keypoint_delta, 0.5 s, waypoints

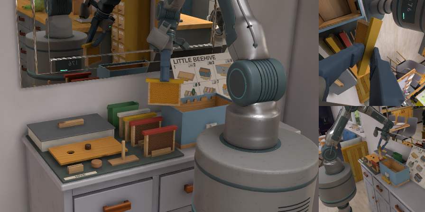R 35 476 1651, -2 89 -45, -4 -45 -89, 19. Base. Camera 748, 1 33 94, 100 -3 0

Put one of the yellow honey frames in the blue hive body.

R561499526455496508428504535 B500500500
